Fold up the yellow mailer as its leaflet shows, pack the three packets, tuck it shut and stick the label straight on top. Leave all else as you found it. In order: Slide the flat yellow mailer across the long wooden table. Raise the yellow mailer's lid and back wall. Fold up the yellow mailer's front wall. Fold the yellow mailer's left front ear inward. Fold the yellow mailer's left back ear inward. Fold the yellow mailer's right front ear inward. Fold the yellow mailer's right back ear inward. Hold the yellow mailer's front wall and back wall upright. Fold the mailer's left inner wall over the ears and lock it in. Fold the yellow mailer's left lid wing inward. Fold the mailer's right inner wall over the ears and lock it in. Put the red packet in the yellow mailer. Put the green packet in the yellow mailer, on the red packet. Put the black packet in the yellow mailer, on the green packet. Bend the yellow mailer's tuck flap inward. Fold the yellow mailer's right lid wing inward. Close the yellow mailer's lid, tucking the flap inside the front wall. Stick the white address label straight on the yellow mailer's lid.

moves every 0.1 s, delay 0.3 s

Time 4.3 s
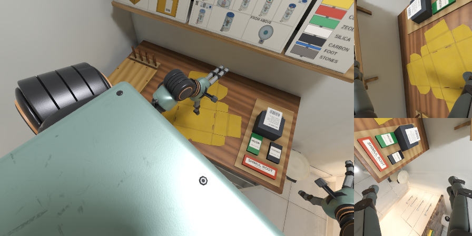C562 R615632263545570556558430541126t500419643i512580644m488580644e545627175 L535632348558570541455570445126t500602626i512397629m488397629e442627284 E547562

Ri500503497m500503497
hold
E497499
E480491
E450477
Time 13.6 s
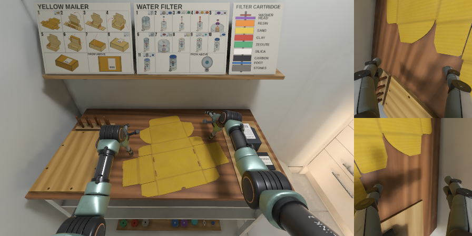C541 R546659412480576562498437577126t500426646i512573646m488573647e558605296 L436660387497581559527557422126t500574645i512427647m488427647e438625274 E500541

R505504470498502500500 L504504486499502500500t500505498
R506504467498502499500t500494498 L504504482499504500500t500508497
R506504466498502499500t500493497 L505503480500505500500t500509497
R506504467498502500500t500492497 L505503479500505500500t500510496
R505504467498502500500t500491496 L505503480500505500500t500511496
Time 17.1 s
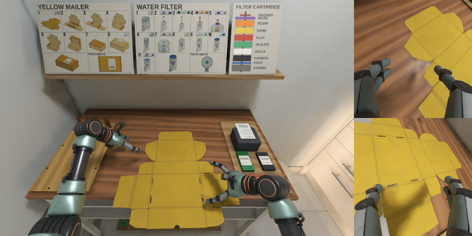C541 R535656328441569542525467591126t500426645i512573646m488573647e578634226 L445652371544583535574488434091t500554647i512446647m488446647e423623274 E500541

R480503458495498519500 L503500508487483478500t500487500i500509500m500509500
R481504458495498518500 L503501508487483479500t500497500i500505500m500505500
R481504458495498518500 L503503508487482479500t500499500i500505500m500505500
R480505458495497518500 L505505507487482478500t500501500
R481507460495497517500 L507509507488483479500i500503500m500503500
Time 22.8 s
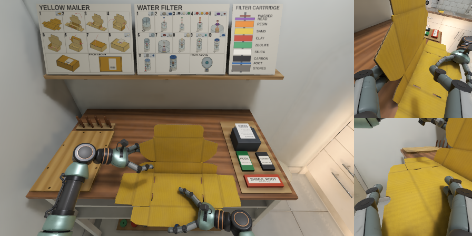C541 R500672308407522529529496596126t500426646i512573646m488573646e555634216 L468642345585547525530497405069t500543646i512457646m488457646e418631254 E500541

L495512471519515506500
L495515473519515506500
L495518475519515505500m500502500
L496520476519515505500i500501500m500502501
Rm500503500 L496522478519515505500
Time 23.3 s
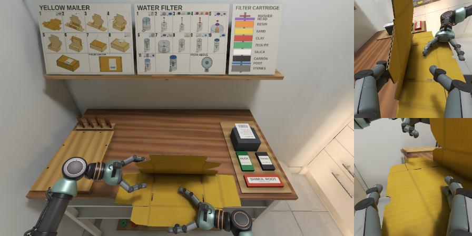C541 R500672308407522529529496596126t500426646i512573646m488573646e555634217 L466646330586547519504531405069t500543646i512458647m488457646e410630241 E500541

L496524481519515505500
L496524485518514504500
L498516492512509503500m500501500
Rm500502499
L500501500i500501500
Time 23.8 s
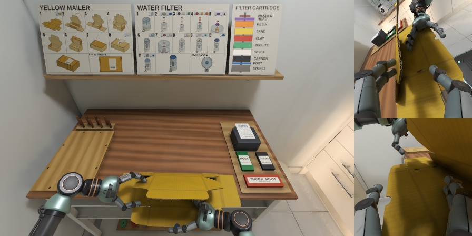C541 R500672309407523529529496596126t500426646i512573646m488573647e555634217 L463656317586550513477560423068t500543646i512458647m488458647e407629231 E500541

Lm500502499
Li500501500
Lm500503499
L501498503498499500500
L503488511489493498500
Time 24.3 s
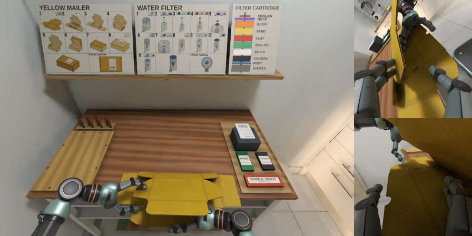C541 R500672308407523529529496596126t500426646i512573646m488573647e555634217 L463660315586550512470567432070t500543646i512457647m488456647e407629229 E500541

L505477519480486496500
Rm500502499 L507471528476482494500
L507472532475481493500
L506478536475481493500i500499500
Rm500502499 L504482538474481493500
L503486540474481493500m500501501
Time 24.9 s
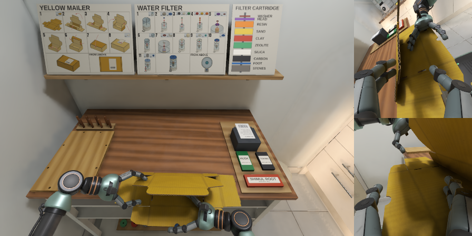C541 R500672309407523529529496596126t500426646i512573646m488573647e555634217 L464652321586549514485551415069t500543646i512458647m488458646e407629234 E500541

R502506499 L501489541475481493500
R504490501495498499500 L497494541475480493500
R507473504500495498500t500501500i500499500m500500499 L492499540475480493500m500499500
R507467509511491497500t500505501i500496501m500496501 L486502537476481494500
R505473511520488495500t500510503i500492502m500491503 L479503534476481494500
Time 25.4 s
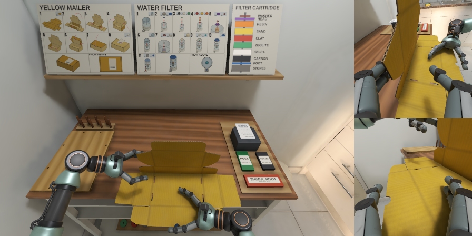C541 R500672308407523529529497596126t500426646i512573646m488573646e555634217 L466643340586546522520509402069t500543646i512457647m488458647e413630250 E500541

R503483513524486494500t500501500i500499500m500498501 L467505528479483495500
R502488514525486494500t500503501i500497501m500496501 L460506518484486495500t500505500i500496500m500496500
R501491515526486494500t500497498i500501499m500501499 L472506490495493495500
R501492515526485493500t500504501i500496501m500497501 L491505461505499494500m500496500
R502492513526485493500t500499499i500500499m500500499 L504504444511503494500t500505500i500495500m500494500
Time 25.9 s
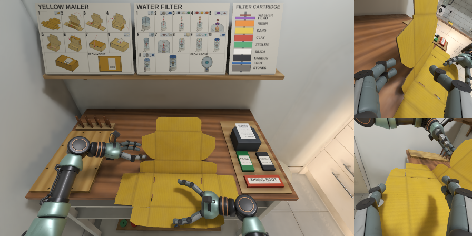C541 R502660312405525519512473596118t500433647i512568648m488568648e558635222 L456644358583548529548466419069t500543646i512457647m488457647e412626262 E500541

R502491513526486493500t500506501i500496501m500496501 L506503441513504494500
R502492514526486494500t500499499i500500499m500500499 L505503444513504494500t500507500i500492500m500492500
R501491516526486494500t500504501i500497501m500498501 L505504444512504494500t500503500i500496500m500497500
R501492516526486493500t500514502i500490502m500490502 L505504445512505494500t500508500i500492500m500492500
R501492515527486493500t500500499i500501499m500501499 L505504443512505494500t500503500i500498500m500498500
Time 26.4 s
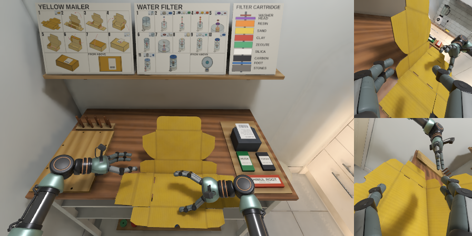C541 R503657320405531507484434573116t500433647i512566647m488566648e559636236 L451647341586538534547465419083t500550646i512451647m488450647e400625242 E500541

R501493514526486493500t500505500i500496500m500496500 L505504444512505493500t500510500i500491500m500491500
R502495513525486493500t500494497i500503498m500503498 L505504444512504493500t500503500i500497500m500498500
R502503513523487494500t500501500i500499500m500499500 L505504444512504494500t500510499i500490499m500490499
R501512511519490495500t500510501i500492501m500492501 L505503444512505494500t500502499i500497499m500497499
R501511506512494497500t500497499i500502499m500501499 L505504445512505494500t500510500i500490500m500490500
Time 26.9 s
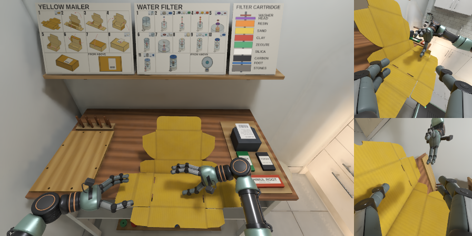C541 R504653327408539500464413535104t500440648i512561648m488562648e558635248 L453648316591524534539478411097t500557646i512444647m488444647e390617217 E500541

L507505445512505494500t500502500i500498500m500498500
L517510452510504495500t500508500i500493500m500492500
L529517458507503496500
Ri500501500 L541523469
L546525478501501500500m500499500
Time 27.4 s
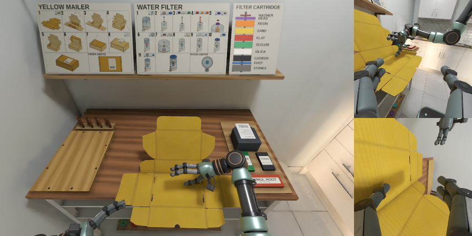C541 R504656332412547498453412499104t500439646i512561647m488561647e556634254 L455651286595505530530495405121t500569646i512431647m488432647e389607200 E500541

L549527483
L548529484
L545533488
L542537492
L539541498
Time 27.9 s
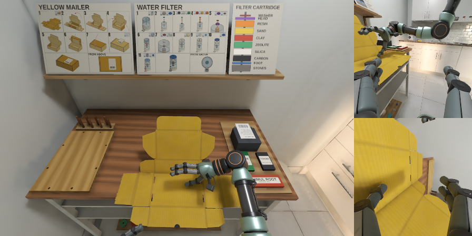C541 R504656332412547498453412499110t500436645i512563647m488563647e556634254 L474662270596499529529500404126t500574646i512427646m488427647e415617188 E500541

L534540501
L521526501
L509511500
hold
hold
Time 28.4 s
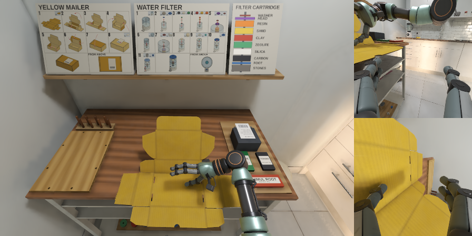C541 R504656332412547498453412499110t500436645i512563647m488563647e556634254 L495680267596499528528500404126t500574646i512427646m488427647e439626194 E500541

R502506498500503500500 L496499509500503501500
R503514498500505500500 L494498520500505500500
R503517499 L495497528
R501515500 L498495527500501500500
R499513499t500494499 L500487518499500503500
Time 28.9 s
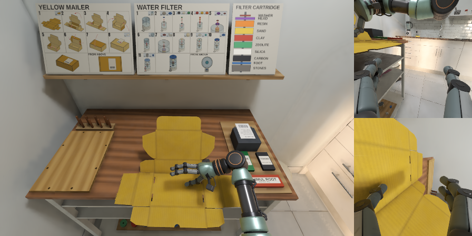C541 R504656332412547498453412499110t500436645i512563647m488563647e556634253 L498683268596500528528500404126t500574646i512427646m488427647e441627197 E500541

Rt500488499 L500477509499500505500
Rt500483498 L499472505499500506500
Rt500480497 L499471508499500507500i500499500
Rt500478496 L500472513499500507500
Rt500475495 L501475518500500507500
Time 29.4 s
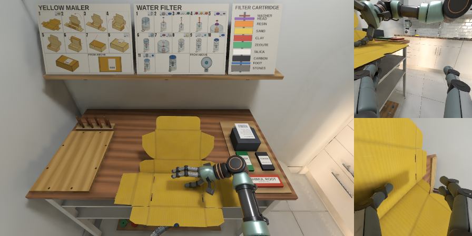C541 R505662333412548502452412501097t500449647i512563647m488563647e557634252 L496679279597504523523500403126t500574646i512427646m488427647e439629202 E500541

Rt500473494 L501476521500500506500i500499500
Rt500472494 L501478522500500506500i500496499
R499508498t500470493 L501480522500500506500
Rt500469492 L501482524500500506500i500492498
Rt500468490 L501488527499500507500i500491497
